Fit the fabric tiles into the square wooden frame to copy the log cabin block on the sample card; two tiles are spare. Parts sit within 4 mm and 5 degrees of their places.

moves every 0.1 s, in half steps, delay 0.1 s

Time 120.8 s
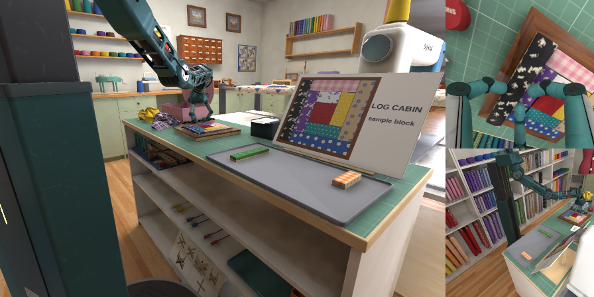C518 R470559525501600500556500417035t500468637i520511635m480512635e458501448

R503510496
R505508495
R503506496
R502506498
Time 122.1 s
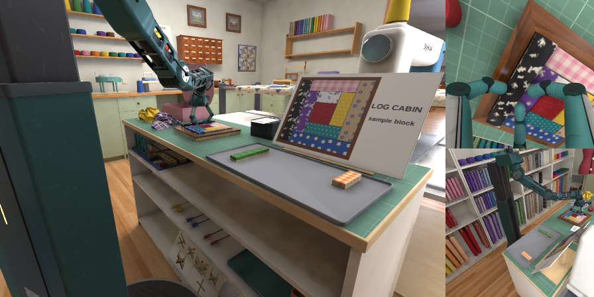C518 R470561524501600500556500417035t500468637i520511635m480512635e458502447

Rt500498502i507504501m493504501
Rt500500499
Rt500502496i505503501
Rt500502497m498501501
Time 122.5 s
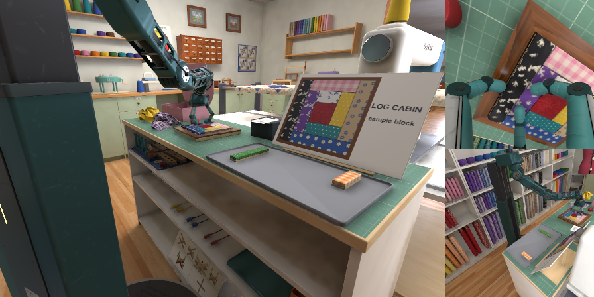C518 R470561524501600500556500417045t500466639i525515636m474515636e458502447

hold
R500498500
R500488500
R500474500498500500500
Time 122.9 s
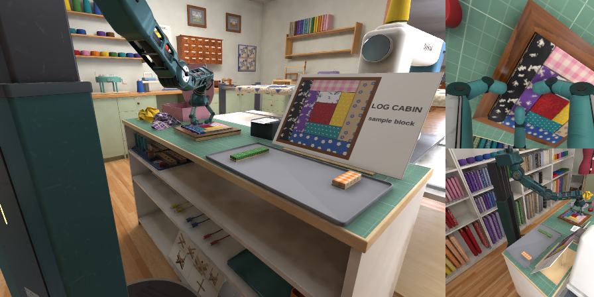C518 R470561524501600500556500417047t500468636i528516636m473516636e458502447

R500460498
R500446498
R501434492
R504424487500500502500
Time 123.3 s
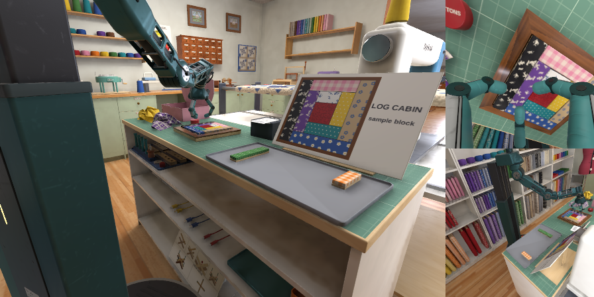C518 R470552524500600500556500417047t500468636i528516636m473516636e459502447

R506426483
R506434483
R504448485
R503462490
